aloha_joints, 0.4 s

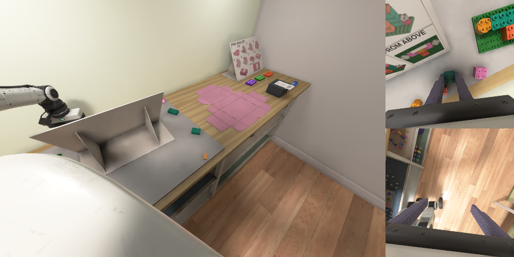R joints 115 79 -87 120 -71 111 -126, 330 -361 307, 0 0 -100, -16 -99 0, 128. L joints 62 92 -95 55 111 -64 7, 249 748 28, 0 1 -100, -75 66 0, 31. Torso joints 394. Base. Head 30 46. Camera 140 40 564, 60 35 -72, 50 -87 0
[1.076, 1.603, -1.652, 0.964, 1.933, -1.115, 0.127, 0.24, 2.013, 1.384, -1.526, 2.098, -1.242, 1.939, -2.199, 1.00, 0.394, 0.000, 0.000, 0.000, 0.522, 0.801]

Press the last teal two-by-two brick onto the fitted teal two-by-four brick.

[1.114, 1.689, -1.578, 1.050, 1.854, -1.200, 0.071, 0.16, 2.014, 1.385, -1.525, 2.099, -1.242, 1.939, -2.198, 1.00, 0.394, 0.000, 0.000, 0.000, 0.520, 0.801]
